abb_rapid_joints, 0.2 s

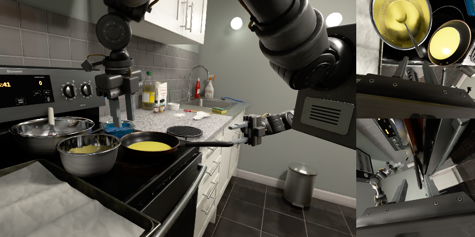R joints 62 5 -105 109 6 -11 -25, 301 242 76, -12 99 -12, -9 -13 -99, 44. L joints 33 124 -49 114 -59 27 -41, 246 628 158, 14 -12 -98, 63 -76 18, 38. Torso joints 765. Camera -287 688 291, 91 -36 -23, -35 -93 6
T_ROB_R: MoveAbsJ [61.9,4.8,-105.1,108.9,5.6,-11.1,-25.4], vmax, fine, tool0;
T_ROB_R: g_MoveTo 44.3;
T_ROB_L: MoveAbsJ [33.4,124.2,-48.8,114.2,-59.1,26.8,-40.8], vmax, fine, tool0;
T_ROB_L: g_MoveTo 38.4;
Set_torso [765.4];

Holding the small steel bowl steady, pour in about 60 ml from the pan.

T_ROB_R: MoveAbsJ [61.9,4.8,-105.1,108.8,5.6,-11.1,-25.4], vmax, fine, tool0;
T_ROB_L: MoveAbsJ [35.3,123.6,-57.4,102.2,-53.9,28.1,-56.5], vmax, fine, tool0;
